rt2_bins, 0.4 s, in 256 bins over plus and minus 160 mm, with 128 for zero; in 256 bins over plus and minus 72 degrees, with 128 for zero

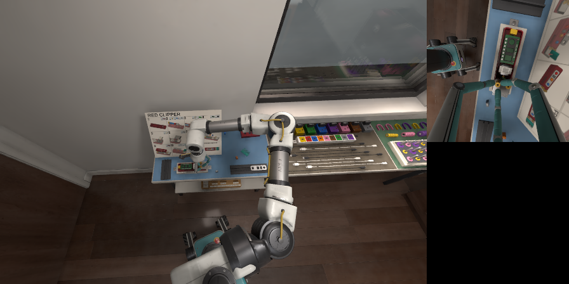R 480 -105 63, -1 -2 -100, 78 -63 1, 16, tips 0 -14 199, 12 7 199, -12 7 200. Base. Head -22 60. Camera 106 -32 1006, 46 -19 -87, -38 -92 0

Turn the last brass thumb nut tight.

0 128 128 128 128 128 207 232 128 128 128 128 128 128 128 128 128 128 128 128 128 128
